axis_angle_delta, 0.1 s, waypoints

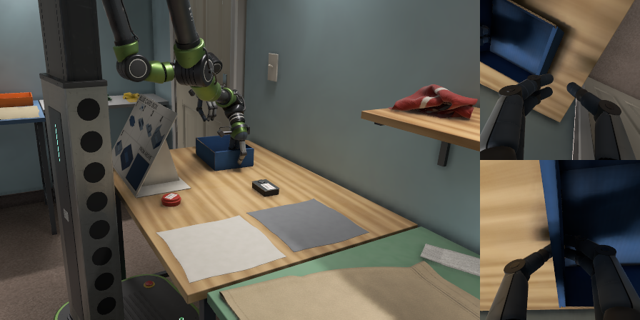R 465 -62 33, -2 -5 -100, 22 97 -5, 4, tips 0 -10 143, 12 11 145, -12 11 145. L 507 220 146, 0 -22 -97, -11 97 -22, 21, tips 0 19 145, 12 -19 147, -12 -18 146. Base. Camera -481 -1243 537, 60 74 -32, 78 -62 3

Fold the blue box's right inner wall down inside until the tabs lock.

right position: -0.8 -1.9 0.0; rotation: -1.00 -0.01 0.08 0.3; gripper: 0.0; thumb: 0.0 1.9 -1.0; index: 0.0 -1.3 -0.5; middle: 0.0 -1.2 -0.5
left position: -0.3 -0.4 0.4; rotation: 0.08 -0.15 -0.99 7.3; gripper: 2.2; thumb: 0.0 -0.1 0.0; index: 0.0 0.0 0.0; middle: 0.0 -0.1 0.0
base: 0.0 0.0 0.0
